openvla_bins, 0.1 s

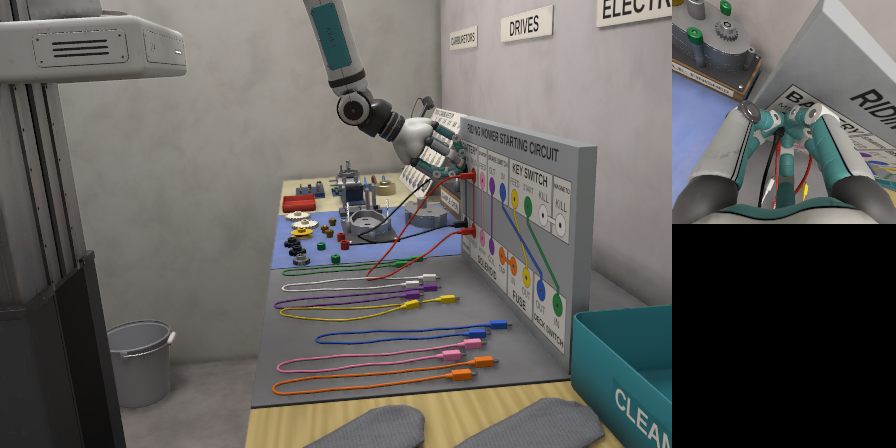R 257 -121 1217, 87 49 12, -18 51 -84, 6, tips 0 -10 141, 7 -3 140, 5 8 141, -4 14 143, -12 -8 143. Base. Camera 416, -6 -97 -25

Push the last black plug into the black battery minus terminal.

128 127 128 128 128 128 59 128 125 128 132 127 129 130 131 129 125 131 129 123 127 129 128 128 128
